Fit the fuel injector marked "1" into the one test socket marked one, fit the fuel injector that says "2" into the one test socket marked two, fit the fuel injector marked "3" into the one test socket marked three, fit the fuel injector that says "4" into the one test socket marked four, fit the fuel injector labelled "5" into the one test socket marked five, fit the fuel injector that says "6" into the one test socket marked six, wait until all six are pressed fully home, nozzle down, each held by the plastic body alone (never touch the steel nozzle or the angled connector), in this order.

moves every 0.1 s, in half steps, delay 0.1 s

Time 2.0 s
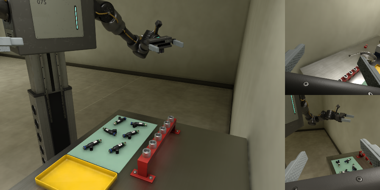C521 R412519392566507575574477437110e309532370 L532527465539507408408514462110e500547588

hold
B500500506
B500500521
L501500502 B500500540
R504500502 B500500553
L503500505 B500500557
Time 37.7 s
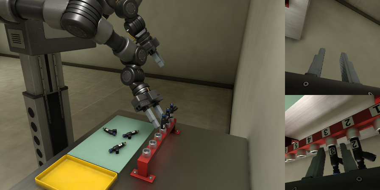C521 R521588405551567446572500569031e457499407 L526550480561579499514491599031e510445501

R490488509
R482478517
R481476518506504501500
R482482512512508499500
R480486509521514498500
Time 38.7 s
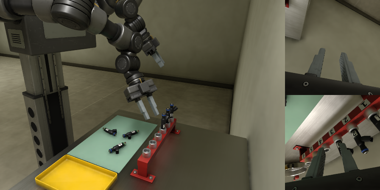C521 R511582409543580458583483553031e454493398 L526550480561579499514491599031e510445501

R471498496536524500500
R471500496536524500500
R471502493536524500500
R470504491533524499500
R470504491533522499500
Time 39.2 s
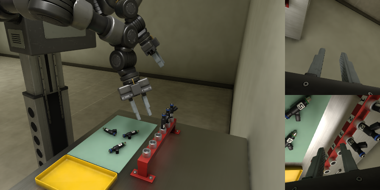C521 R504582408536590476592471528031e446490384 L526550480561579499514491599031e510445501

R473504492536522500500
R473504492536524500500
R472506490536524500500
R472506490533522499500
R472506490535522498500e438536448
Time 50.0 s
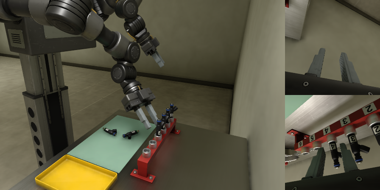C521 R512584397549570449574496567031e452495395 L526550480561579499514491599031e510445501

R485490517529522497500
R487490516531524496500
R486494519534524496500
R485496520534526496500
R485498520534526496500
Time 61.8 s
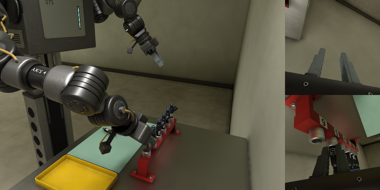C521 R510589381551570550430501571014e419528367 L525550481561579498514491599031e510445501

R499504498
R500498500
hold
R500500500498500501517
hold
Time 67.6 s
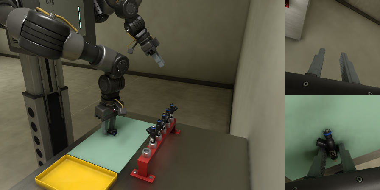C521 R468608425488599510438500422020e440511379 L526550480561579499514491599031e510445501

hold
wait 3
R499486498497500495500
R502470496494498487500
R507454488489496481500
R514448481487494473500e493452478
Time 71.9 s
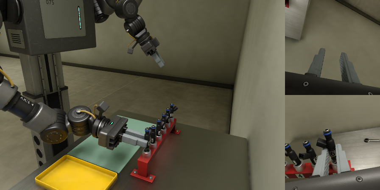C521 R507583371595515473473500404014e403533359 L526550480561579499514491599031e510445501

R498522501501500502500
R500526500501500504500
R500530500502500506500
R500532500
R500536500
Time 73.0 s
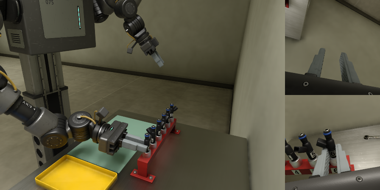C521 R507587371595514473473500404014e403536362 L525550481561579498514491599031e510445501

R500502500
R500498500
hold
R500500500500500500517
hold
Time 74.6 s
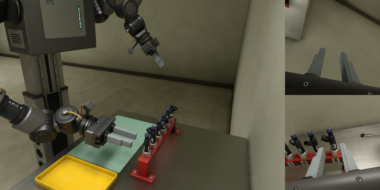C521 R495582374595515473473500404031e393536357 L526550480561579499514491599031e510445501

R451428516
R457432515e467474479
R463444510e474478483
R471458507e476488490
R482472505e475498495
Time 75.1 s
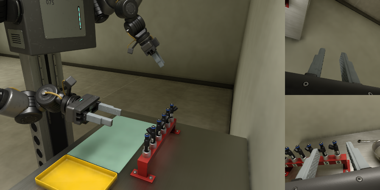C521 R483566378595515473473500404063e384529351 L526550480561579499514491599031e510445501

R491486504
hold
hold
hold
hold
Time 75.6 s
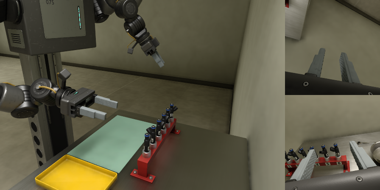C521 R481562379595514473473500404069e381529351 L526550480561579499514491599031e510445501

hold
hold
hold
hold
hold
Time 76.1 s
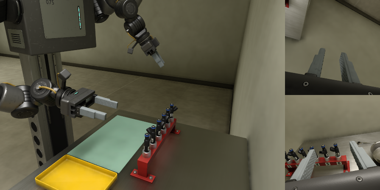C521 R481562379595514473473500404069e381529351 L526550480561579499514491599031e510445501

hold
hold
hold
hold
hold
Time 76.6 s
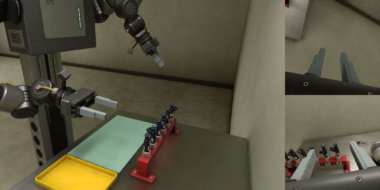C521 R481562379595514473473500404069e381529351 L526550480561579499514491599031e510445501

hold
hold
hold
hold
hold
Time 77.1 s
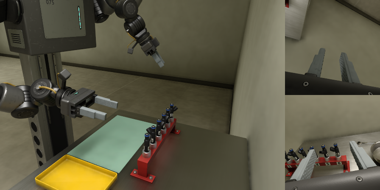C521 R481562379595514473473500404069e381529351 L526550480561579499514491599031e510445501

done
